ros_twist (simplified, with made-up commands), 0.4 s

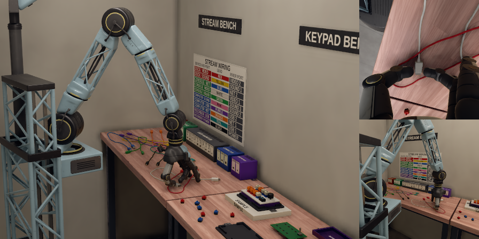R 421 -318 13, 6 1 -100, 98 18 6, 21, tips 0 -25 158, 30 109 170, 0 20 159, -30 98 175. Base. Camera -902 -2157 818, 57 79 -23, 81 -59 1

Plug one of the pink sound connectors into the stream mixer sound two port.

twist: {linear: {x: 0.072, y: 0.042, z: 0.117}, angular: {x: -0.04, y: 0.11, z: 0.42}}
gripper: {position: 0.027}
thumb: {thumb_x: 0.000, thumb_y: -0.004, thumb_z: 0.000}
index: {index_x: 0.000, index_y: 0.018, index_z: -0.015}
middle: {middle_x: 0.000, middle_y: 0.008, middle_z: 0.000}
ring: {ring_x: 0.000, ring_y: 0.052, ring_z: -0.033}
cmd_vel: {linear: {x: 0.000, y: 0.000}, angular: {z: 0.000}}
